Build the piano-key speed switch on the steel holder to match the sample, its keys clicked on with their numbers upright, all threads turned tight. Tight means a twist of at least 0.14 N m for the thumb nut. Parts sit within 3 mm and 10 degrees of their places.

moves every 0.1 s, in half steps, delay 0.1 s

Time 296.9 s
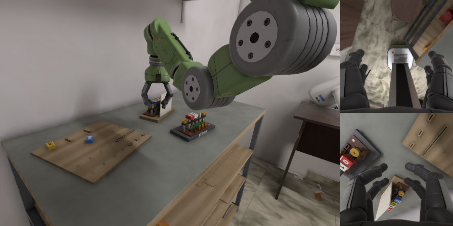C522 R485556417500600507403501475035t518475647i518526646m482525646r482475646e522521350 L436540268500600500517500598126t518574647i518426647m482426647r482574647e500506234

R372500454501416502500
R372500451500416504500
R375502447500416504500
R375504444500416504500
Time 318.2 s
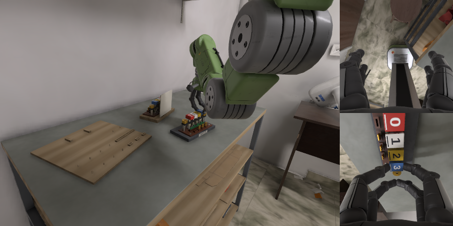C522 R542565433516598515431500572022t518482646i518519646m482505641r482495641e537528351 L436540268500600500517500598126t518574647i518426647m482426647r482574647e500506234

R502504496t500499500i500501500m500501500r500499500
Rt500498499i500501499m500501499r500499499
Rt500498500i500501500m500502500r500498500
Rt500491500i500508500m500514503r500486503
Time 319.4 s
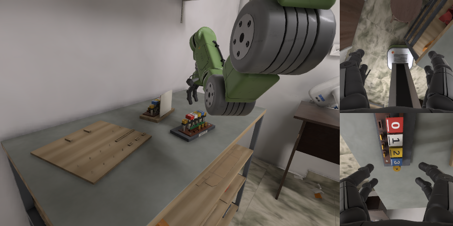C522 R541555432516598515431500572104t518440646i518560647m482557647r482442647e537525352 L436540268500600500517500598126t518574647i518426647m482426647r482574647e500506234

R489436486i500505500
R493452488
R495470491t501500500
R498484497
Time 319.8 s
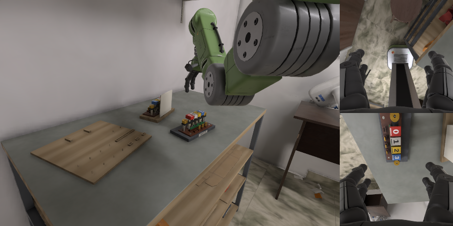C522 R538544429516598515431500572121t518431646i518568647m482568647r482432647e536519353 L436540268500600500517500598126t518574647i518426647m482426647r482574647e500506234

R501494497t500501500
hold
hold
hold
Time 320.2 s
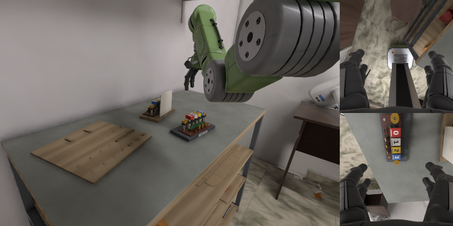C522 R538543429516598515431500572120t518432647i518568647m482568647r482432647e536519353 L436540268500600500517500598126t518574647i518426647m482426647r482574647e500506234

hold
hold
R502498496
hold
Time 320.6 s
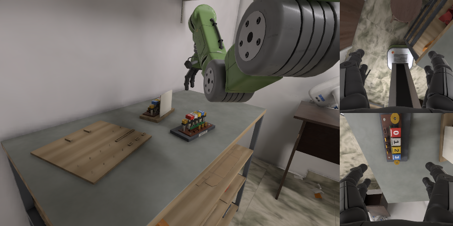C522 R538543429516598515431500572120t518432646i518568647m482568647r482432647e536519353 L436540268500600500517500598126t518574647i518426647m482426647r482574647e500506234

hold
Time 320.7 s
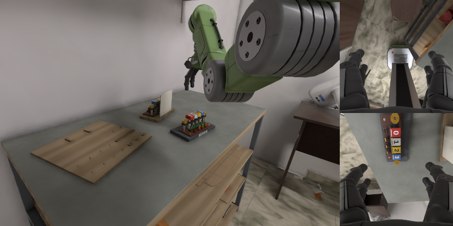C522 R538543429516598515431500572120t518432646i518568647m482568647r482432647e536519352 L436540268500600500517500598126t518574647i518426647m482426647r482574647e500506234

hold
hold
hold
hold
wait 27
done
